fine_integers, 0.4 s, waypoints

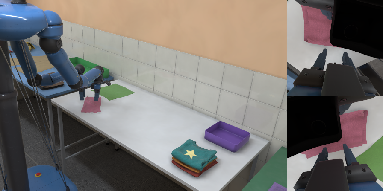R 551 14 51, -5 5 -100, 69 72 0, 52. L 473 90 54, 4 -4 -100, -70 -72 0, 52. Base. Camera -639 -1572 953, 67 62 -40, 69 -72 5
55138,1362,5135,-11492,-28491,-412,5199,47309,8983,5386,28910,-11720,830,5226,0,0,0

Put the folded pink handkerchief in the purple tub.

55099,1738,5163,-11497,-28516,-351,5199,47262,9354,5354,28872,-11698,860,5226,-10,-3559,2
